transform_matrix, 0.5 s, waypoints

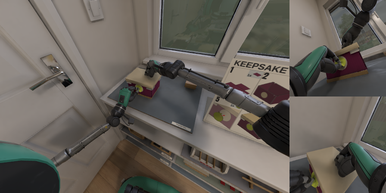R 660 181 131, 12 59 -80, 85 35 39, 0, tips 21 44 80, 17 48 125, 6 44 75, -10 40 66, -22 38 60. L 572 215 68, 90 -28 -34, -38 -9 -92, 0, tips 16 -42 124, 17 -52 125, 6 -45 63, -10 -43 56, -22 -42 51. Base. Camera 176 26 458, 65 24 -72, 28 -96 -6
right matrix: -0.506 0.853 0.124 0.660 0.730 0.348 0.588 0.181 0.458 0.388 -0.799 0.131; gripper: 0.000; thumb: 0.021 0.044 0.080; index: 0.017 0.048 0.125; middle: 0.006 0.044 0.075; ring: -0.010 0.040 0.066; little: -0.022 0.038 0.060
left matrix: -0.231 -0.375 0.898 0.572 -0.954 -0.095 -0.285 0.215 0.192 -0.922 -0.336 0.068; gripper: 0.000; thumb: 0.016 -0.042 0.124; index: 0.017 -0.052 0.125; middle: 0.006 -0.045 0.063; ring: -0.010 -0.043 0.056; little: -0.022 -0.042 0.051
base: 0.000 0.000 0.000

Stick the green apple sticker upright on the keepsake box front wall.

right matrix: -0.502 0.857 0.118 0.660 0.734 0.350 0.582 0.181 0.457 0.379 -0.805 0.124; thumb: 0.022 0.045 0.081; index: 0.017 0.046 0.124; middle: 0.006 0.044 0.074; ring: -0.010 0.040 0.067; little: -0.022 0.039 0.060
left matrix: -0.231 -0.376 0.898 0.579 -0.954 -0.094 -0.285 0.217 0.192 -0.922 -0.337 0.064; thumb: 0.017 -0.052 0.120; index: 0.018 -0.044 0.121; middle: 0.006 -0.045 0.062; ring: -0.011 -0.043 0.055
